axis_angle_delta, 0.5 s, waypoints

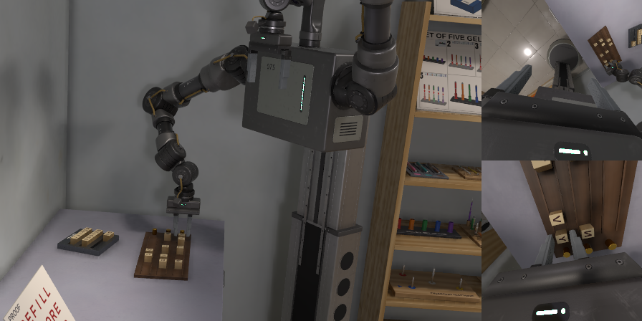R 203 -357 792, 0 0 -100, 80 -60 0, 31. L 299 105 1378, 0 0 -100, 0 -100 0, 110. Camera 1383 1297 1562, -63 -74 -24, -77 63 8

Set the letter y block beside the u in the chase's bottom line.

right position: 0.0 0.0 -0.7; rotation: 0.10 -0.25 -0.96 0.5
left position: 0.0 0.0 0.1
